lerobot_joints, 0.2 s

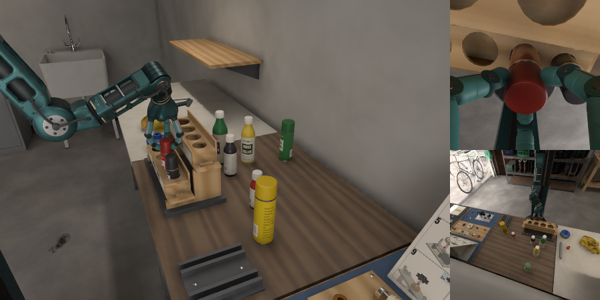R joints -12 18 95 36 -94 122, 478 148 178, -1 -1 -100, -21 -98 1, 36, tips 0 -26 151, 23 13 151, -23 13 152. Torso joints 841. Base. Camera 425 -741 619, 24 85 -47, 96 -28 -1
{"j1.pos": -11.8, "j2.pos": 17.9, "j3.pos": 94.5, "j4.pos": 35.9, "j5.pos": -93.5, "j6.pos": 122.3, "grip.pos": 25, "thumb_x.pos": 0.0, "thumb_y.pos": -26.0, "thumb_z.pos": 151.4, "index_x.pos": 23.2, "index_y.pos": 13.4, "index_z.pos": 151.4, "middle_x.pos": -23.3, "middle_y.pos": 13.4, "middle_z.pos": 151.6, "t1.pos": 840.7, "forward.pos": 0.0, "left.pos": 0.0, "turn_left.pos": 0.0}

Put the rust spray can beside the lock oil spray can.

{"j1.pos": -11.9, "j2.pos": 18.0, "j3.pos": 93.8, "j4.pos": 35.8, "j5.pos": -93.1, "j6.pos": 122.0, "grip.pos": 25, "thumb_x.pos": 0.0, "thumb_y.pos": -26.7, "thumb_z.pos": 151.3, "index_x.pos": 24.2, "index_y.pos": 13.4, "index_z.pos": 151.4, "middle_x.pos": -24.3, "middle_y.pos": 13.4, "middle_z.pos": 151.6, "t1.pos": 840.5, "forward.pos": -0.1, "left.pos": 0.0, "turn_left.pos": 0.0}
